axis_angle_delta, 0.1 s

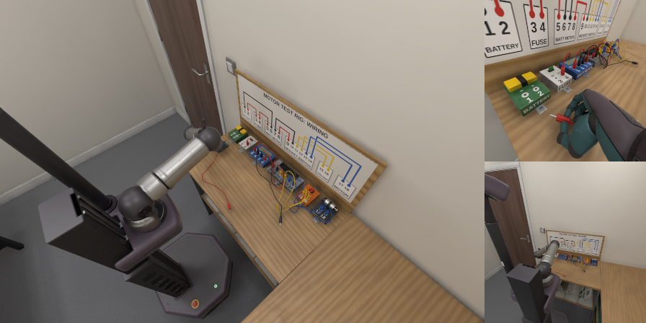R 578 294 842, 44 22 -87, 43 -90 0, 2, tips 18 34 106, 18 58 108, 7 44 66, -9 41 59, -21 40 53. Base. Camera 174 -523 1862, 33 50 -80, 78 -62 -7

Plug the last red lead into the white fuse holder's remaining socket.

position: 0.0 0.0 0.2; rotation: -0.78 -0.10 -0.61 0.1; gripper: 0.0; thumb: 0.0 0.3 -0.2; index: 0.0 -0.3 -0.1; middle: 0.0 0.1 -0.1; ring: -0.1 0.1 -0.1; little: 0.0 0.0 0.0
